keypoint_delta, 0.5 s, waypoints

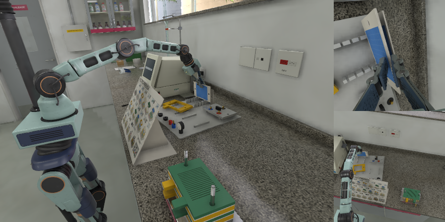R 213 352 1199, 48 84 25, 75 -54 39, 10. Base. Camera 498, -3 41 91, 100 7 0

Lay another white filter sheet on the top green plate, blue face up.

R464470477510491510496500501 B500500500
